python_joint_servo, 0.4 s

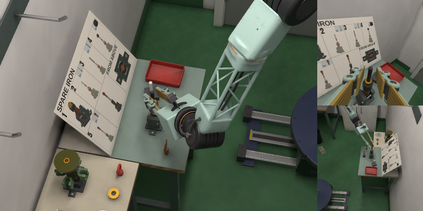R joints -48 62 96 -72 60 154, 768 401 202, 57 -60 -56, -72 -69 1, 34. Torso joints 239. Camera 502 1275 1675, 14 -49 -86, -98 -21 -4
arm.servo_j([-0.837, 1.083, 1.675, -1.258, 1.051, 2.688])
arm.gripper.move(0.034)
torso.move(0.239)

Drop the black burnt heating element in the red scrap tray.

arm.servo_j([-0.834, 1.086, 1.684, -1.279, 1.043, 2.707])
